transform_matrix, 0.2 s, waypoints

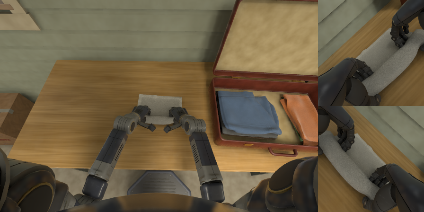R 437 -72 817, 6 8 -99, 96 28 8, 40, tips 16 24 123, 21 76 125, 4 82 125, -12 78 122, -28 80 109. L 441 78 820, 6 -9 -99, -96 27 -8, 49, tips 15 -16 124, 21 -79 125, 4 -82 125, -13 -79 122, -28 -83 109. Base. Head 1 60. Camera 99 1 1560, 50 1 -87, 2 -100 0
right matrix: -0.288 0.956 0.055 0.437 0.956 0.283 0.084 -0.072 0.064 0.077 -0.995 0.817; gripper: 0.040; thumb: 0.016 0.024 0.123; index: 0.021 0.076 0.125; middle: 0.004 0.082 0.125; ring: -0.012 0.078 0.122; little: -0.028 0.080 0.109
left matrix: -0.271 -0.961 0.061 0.441 -0.960 0.266 -0.088 0.078 0.069 -0.082 -0.994 0.820; gripper: 0.049; thumb: 0.015 -0.016 0.124; index: 0.021 -0.079 0.125; middle: 0.004 -0.082 0.125; ring: -0.013 -0.079 0.122; little: -0.028 -0.083 0.109
base: 0.000 0.000 0.000
head: 0.018 1.048

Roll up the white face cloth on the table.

right matrix: -0.289 0.955 0.067 0.435 0.956 0.283 0.084 -0.072 0.061 0.088 -0.994 0.816; gripper: 0.026; thumb: 0.016 0.031 0.122; index: 0.021 0.069 0.124; middle: 0.004 0.075 0.124; ring: -0.012 0.073 0.122; little: -0.028 0.075 0.109
left matrix: -0.272 -0.960 0.066 0.439 -0.960 0.266 -0.088 0.079 0.067 -0.088 -0.994 0.819; gripper: 0.045; thumb: 0.015 -0.017 0.124; index: 0.021 -0.077 0.125; middle: 0.004 -0.078 0.125; ring: -0.013 -0.076 0.122; little: -0.028 -0.078 0.109
head: 0.020 1.046
